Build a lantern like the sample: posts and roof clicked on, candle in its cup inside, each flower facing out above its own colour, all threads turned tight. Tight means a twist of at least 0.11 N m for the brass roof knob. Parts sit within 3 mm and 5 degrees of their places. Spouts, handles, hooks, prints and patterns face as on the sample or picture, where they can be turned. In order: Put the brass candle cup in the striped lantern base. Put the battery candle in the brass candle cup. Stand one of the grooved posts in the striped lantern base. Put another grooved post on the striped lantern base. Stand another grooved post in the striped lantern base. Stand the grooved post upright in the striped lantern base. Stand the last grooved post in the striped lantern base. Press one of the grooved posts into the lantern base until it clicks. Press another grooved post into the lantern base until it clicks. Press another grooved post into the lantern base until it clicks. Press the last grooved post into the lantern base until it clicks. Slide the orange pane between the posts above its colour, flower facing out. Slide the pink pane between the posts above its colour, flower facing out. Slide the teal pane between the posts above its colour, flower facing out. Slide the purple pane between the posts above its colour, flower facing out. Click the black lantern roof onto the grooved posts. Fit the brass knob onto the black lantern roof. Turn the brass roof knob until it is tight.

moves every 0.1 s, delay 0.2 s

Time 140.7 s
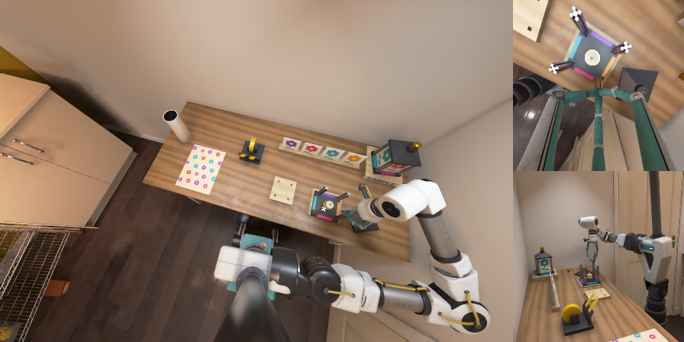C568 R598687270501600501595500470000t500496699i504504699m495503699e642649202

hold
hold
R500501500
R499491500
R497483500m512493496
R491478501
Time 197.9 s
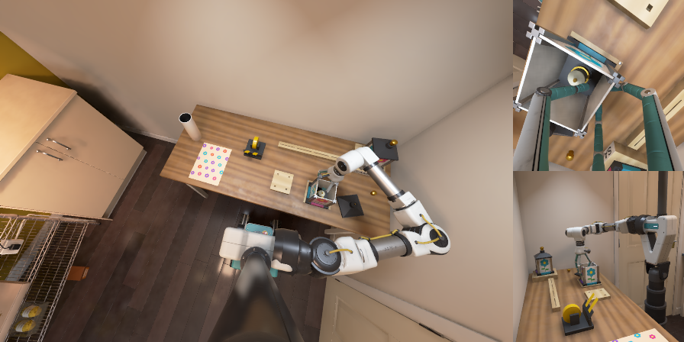C568 R597734320501600498530501596047t500469699i525515699m475515700e644659246

hold
R499496500
R499485500
R498471500
R498454499
R499442498e501485500
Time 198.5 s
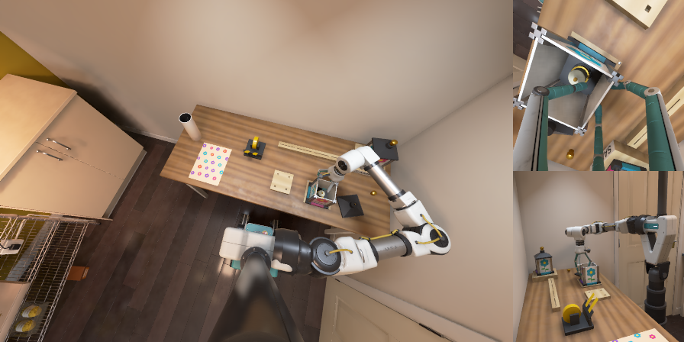C569 R597730320501600499530501596050t500468699i527516699m473516700e644659246

R503440495500501500500e501483496
R510446491500503500500
R524468481500508500500
R538491471500513500500
R548509464500518500500
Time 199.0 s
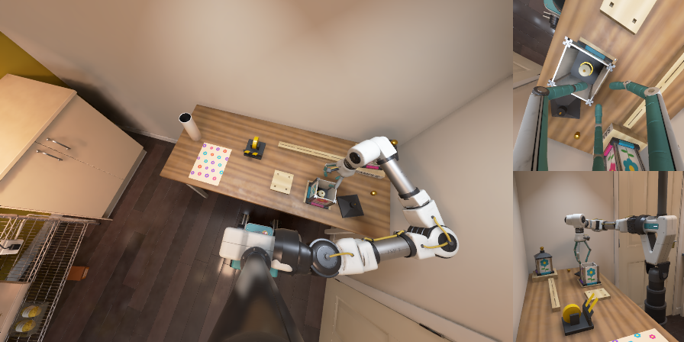C569 R600710317500600499533501595050t500468699i527516699m473516700e645653243

R552516462500520500500
R551519462500522500500
R550521463500523499500
R548525464501523499500e490492444
R546529466501522499500e489494449
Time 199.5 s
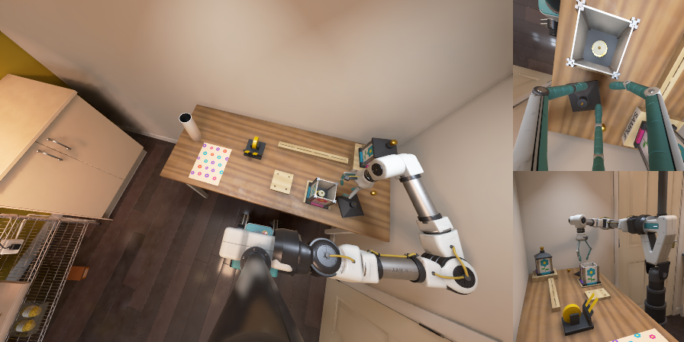C568 R621716303500600499558501582050t500468699i527516699m473516700e644650218

R539534471501519500500
R530536477501516500500
R519534485500511500500
R510528491500507499500
R503517496
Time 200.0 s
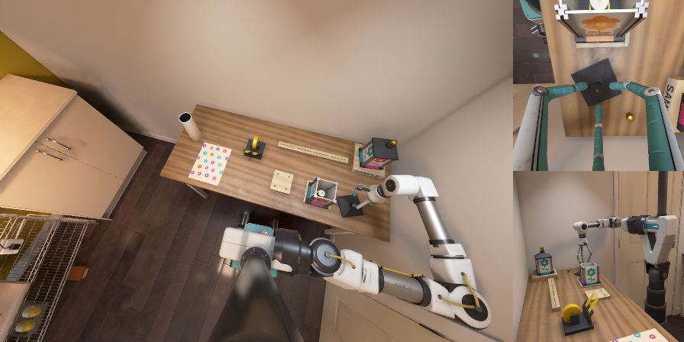C568 R636729292500600500577500564050t500468699i527516699m473516700e640648203

hold
hold
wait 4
R498499500
hold
hold
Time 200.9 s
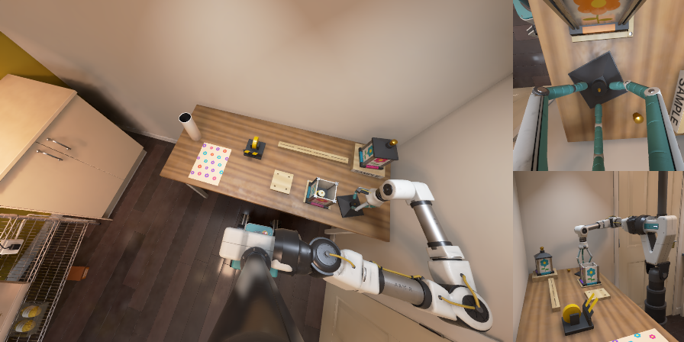C568 R637734291500600500579500562050t500468699i527516699m473516700e640647203

hold
R499504500
R500510501500500501500
R500514501
R499516500
R499513499
R498510499
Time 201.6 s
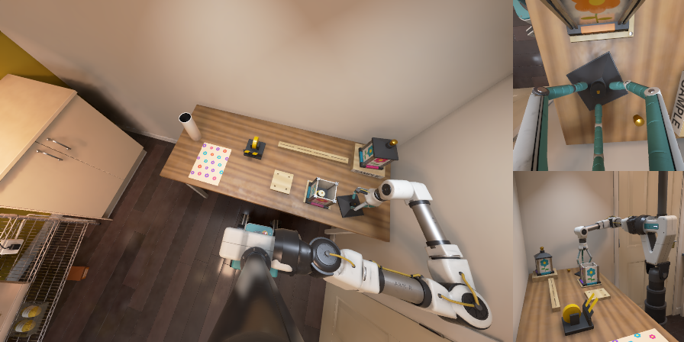C568 R637738291499600500579501562050t500468699i527516699m473516700e640648204

hold
hold
R499500499
hold
hold
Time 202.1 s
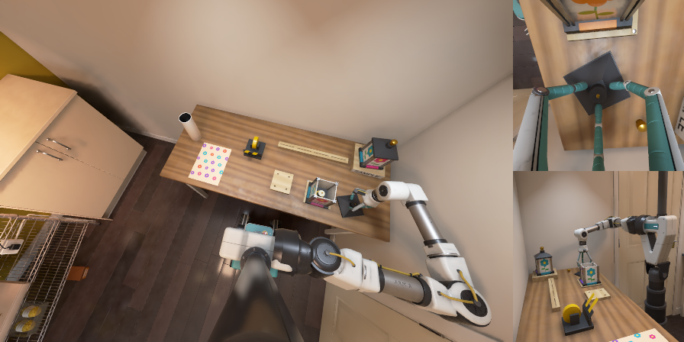C568 R637741291499600500579501562050t500468699i527516699m473516700e640648205

hold
Rt500502500i498499500m502498500
Rt500504500i496498500m504497500
Rt500504500
Rt500504500i496498500m505498500
Rt500504500i496498500m504498500
Rt500504500i496498500m504498500
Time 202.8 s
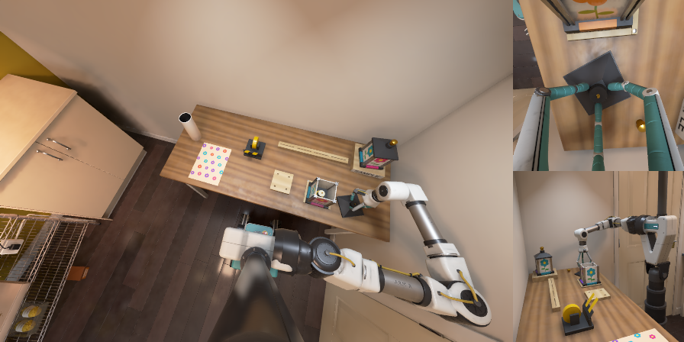C568 R637741291499600500579501562041t500472699i523514699m477513699e640648205

Rt500504500i496498500m504497500
Rt500504500i496498500m504497500
Rt500499500i496497500m501500500
Rt500504499i495497499m506497498
Rt500510497i488493496m514492495
Rt500512496i486492494m516491494
R498497499t500511497
R498486500500501500500i486492495
R498472500500502500500
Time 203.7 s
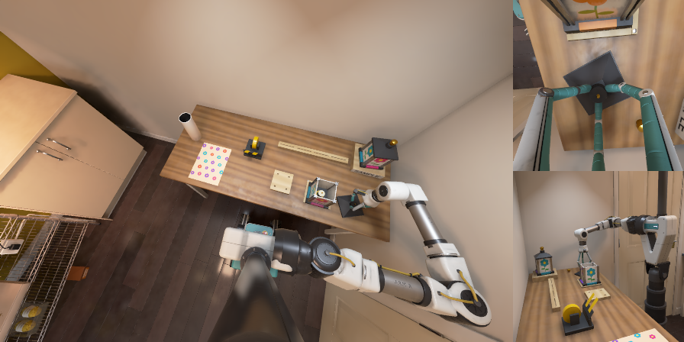C568 R637741291499600500579501562030t500478699i518511699m482511699e640648205

R497455500501504500500t500512497i484491494m517490494
R495442500501506500500t500510497i486492495m515491495e497499493
R491435502500508500500t500512497i484491495m517490494e499501496
R487434504500510500500t500513496i482490493m519489493e501502504
R479436506500510500500t500515495i480488492m521488492e504504511
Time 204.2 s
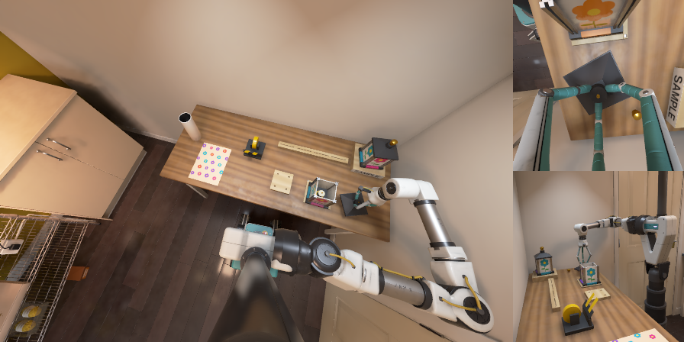C568 R636724292499600501582500557030t500478699i518511699m482511699e639647202

R472440508500511500500
R462447511500511500500
R453458515499512500500t500514496
R445472519499512500500
R440484520499511500500
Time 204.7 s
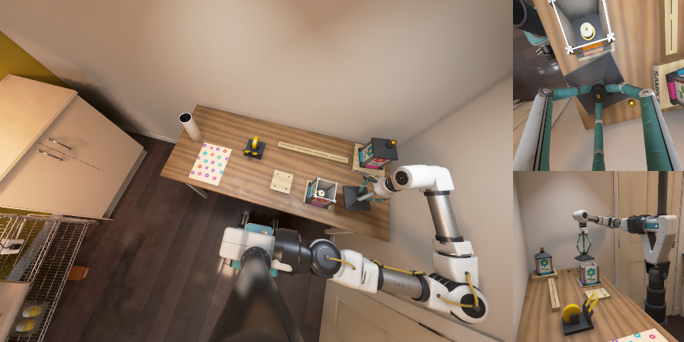C568 R624702296499600501590500543030t500479698i518511699m482511699e642649211

R437493520500510500500
R438498519500510500500
R444505518500508500500
R453510515500507500500i479489493
R468516509
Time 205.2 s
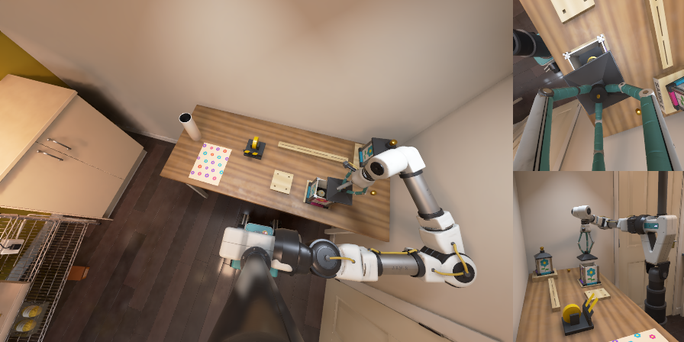C568 R601699305500600500596500530030t500479698i518511699m482511699e645650232

R483518504
R493513500
hold
R499501499
hold
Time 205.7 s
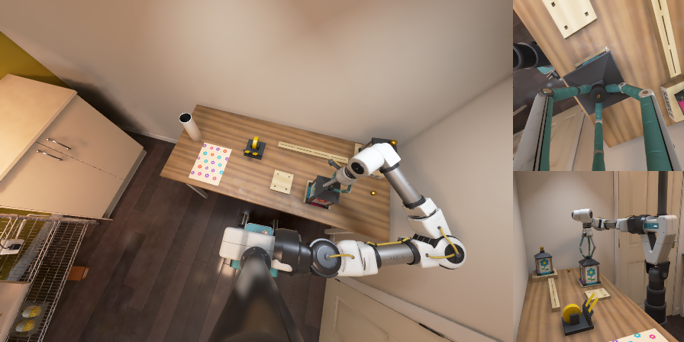C568 R593706307500600500597500526030t500479698i518511699m482511699e645652239

hold
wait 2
R499500499501500501500
R499501499
R499503498
R499504499
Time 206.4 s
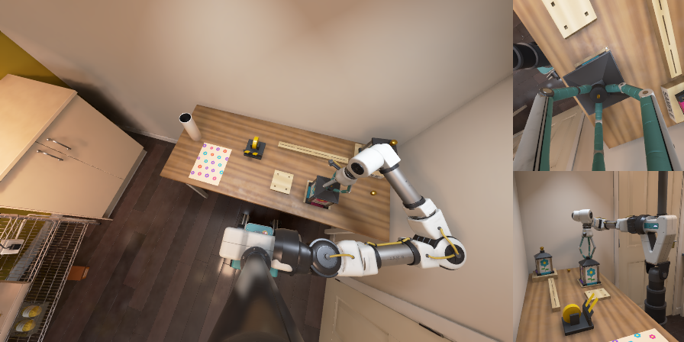C569 R593706307499600500597500526030t500479698i518511699m482511699e645652237

R498505499
R498505499
R498504499
R499503499
hold
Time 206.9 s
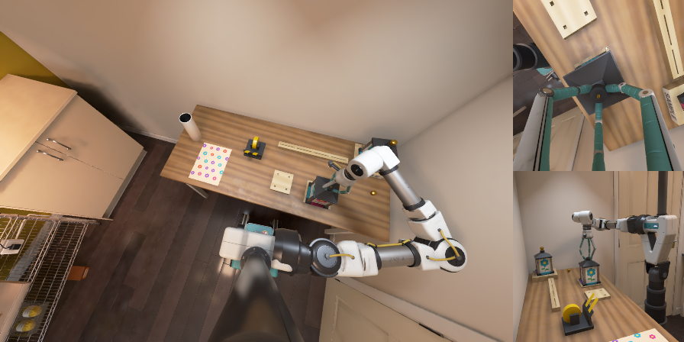C568 R593709307499600501597501526030t500479698i518511699m482511699e645652237

R499498499
hold
hold
hold
hold
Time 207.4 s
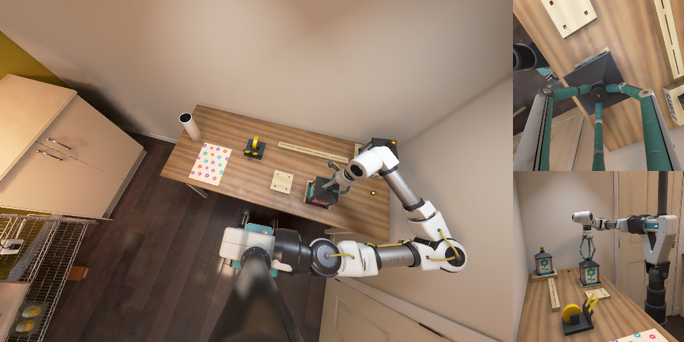C568 R594709307499600501597501526030t500478698i518511699m482511699e645652237

hold
R499499499
R499502499t500518494i474486489m526486489
R499505499t500519494i473485489m528485489
R499508499t500520494
R499511499i473485489
R499514499
R499516499499500500500i474484489m527484489
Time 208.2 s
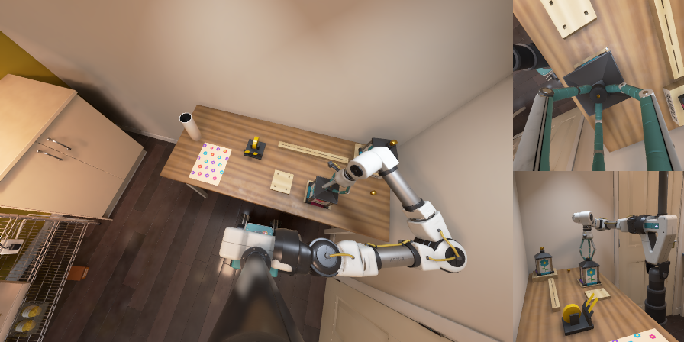C568 R594710308499600501597501526029t500479698i518511699m482511699e646653237

hold
R500514499
hold
hold
R500507499t500510497i487492496m514492496
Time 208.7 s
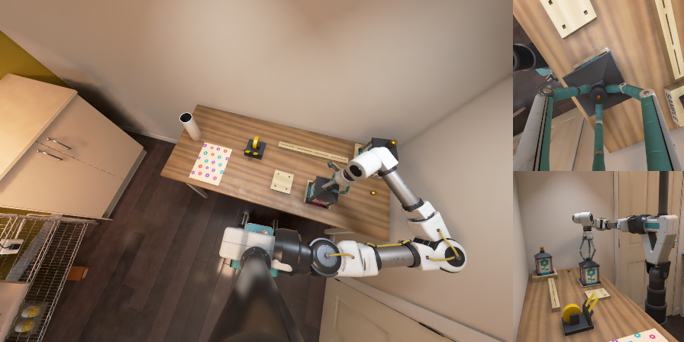C568 R595710308499600501597501526029t500479698i517512698m483511697e647653237

R500499499t500500501i500500501m500500501
R499486499t500499500i501500500m499500500
R500472499t500499500i501501500m499501500
R503459499t500499499i501501499m498501499
R510456499t500499499i502501500m498502500
R526476500t500497501i504502501m496502501
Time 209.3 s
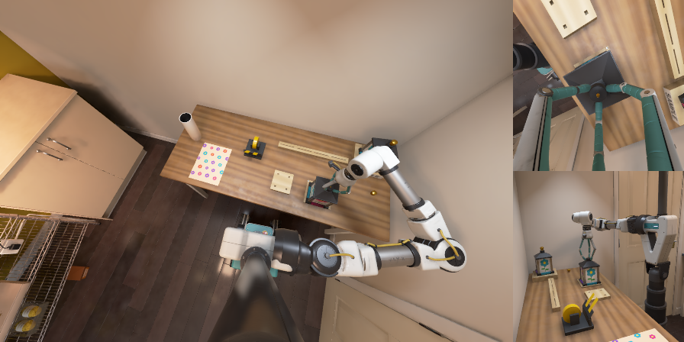C568 R594706307499600500597501526033t500476698i519513698m481512698e645652237

R543500501t500497501i504501501m496502501
R555520500t500497501m496501501
R561529500i502500500
R562531501
R561532502m499500501
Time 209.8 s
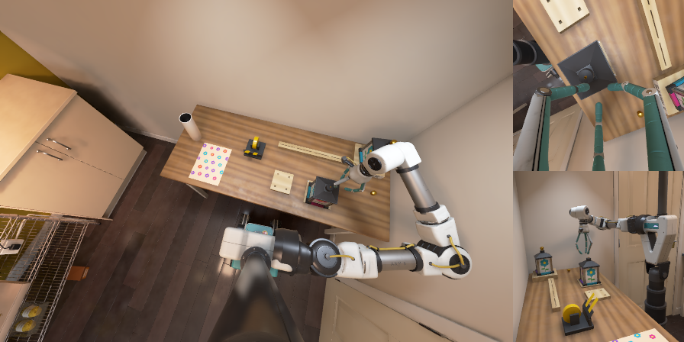C568 R608702308498600500597502526042t500472699i524514699m476514699e645651228

R561531502
R561532501
R560532501
R560532501500500498500
R560533501
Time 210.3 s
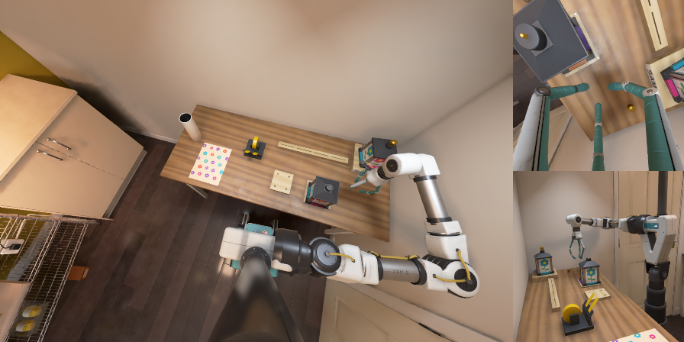C568 R634715308498600500597502526044t500472699i524514699m475514700e644650220

R559533501
R559534501
R557535501
R552534501
R545532501
